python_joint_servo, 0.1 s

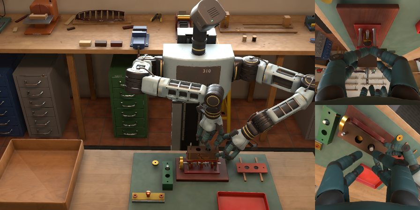R joints 110 10 -96 88 -71 89 133, 431 33 1057, 0 0 -100, -54 84 0, 18, tips 18 -17 131, 19 17 131, -19 17 131, -19 -16 131. L joints 89 63 -96 119 -65 51 45, 413 87 981, 0 -67 -74, 100 0 0, 0, tips 19 11 126, 19 -3 123, -19 -26 131, -19 26 131. Torso joints 697. Base. Camera 1526 -147 2026, -81 -2 -59, -2 100 0
right.servo_j([1.918, 0.182, -1.675, 1.535, -1.231, 1.545, 2.327])
right.gripper.move(0.018)
right.move_thumb(0.018, -0.017, 0.131)
right.move_index(0.019, 0.017, 0.131)
right.move_middle(-0.019, 0.017, 0.131)
right.move_ring(-0.019, -0.016, 0.131)
left.servo_j([1.553, 1.107, -1.679, 2.084, -1.143, 0.887, 0.778])
left.gripper.move(0.000)
left.move_thumb(0.019, 0.011, 0.126)
left.move_index(0.019, -0.003, 0.123)
left.move_middle(-0.019, -0.026, 0.131)
left.move_ring(-0.019, 0.026, 0.131)
torso.move(0.697)
base.move(0.000, 0.000, 0.000)

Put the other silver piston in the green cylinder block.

right.servo_j([1.912, 0.148, -1.673, 1.514, -1.236, 1.533, 2.339])
right.move_middle(-0.019, 0.017, 0.132)
left.servo_j([1.553, 1.107, -1.679, 2.084, -1.142, 0.887, 0.777])
left.gripper.move(0.029)
left.move_thumb(0.019, 0.026, 0.131)
left.move_index(0.019, -0.024, 0.130)
left.move_middle(-0.019, -0.023, 0.130)
left.move_ring(-0.019, 0.023, 0.130)
